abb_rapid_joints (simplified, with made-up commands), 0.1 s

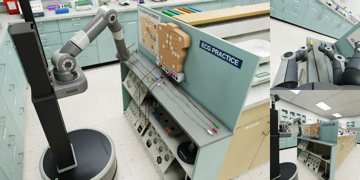R joints -13 52 13 108 -41 -58 93, 602 456 830, 31 89 -33, 91 -17 39, 21, tips 0 -23 176, 30 125 156, 0 21 178, -30 123 158. Torso joints 679. Base. Camera 4 -1159 1580, 33 76 -56, 91 -42 -2
MoveAbsJ [-13.5,52.3,13.2,108.0,-41.4,-58.3,92.9], v10, fine, tool0;
g_MoveTo 20.7;
Set_thumb [0.0,-23.1,175.6];
Set_index [30.3,124.5,156.5];
Set_middle [0.0,20.9,177.5];
Set_ring [-30.3,123.2,158.4];
Set_torso [679.3];
Set_base [0.0,0.0,0.0];

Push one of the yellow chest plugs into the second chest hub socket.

MoveAbsJ [-14.5,52.0,10.9,104.0,-55.1,-55.3,99.4], v200, fine, tool0;
Set_thumb [0.0,-22.5,175.1];
Set_index [30.3,125.1,155.9];
Set_middle [0.0,21.0,177.5];
Set_ring [-30.3,126.1,155.1];
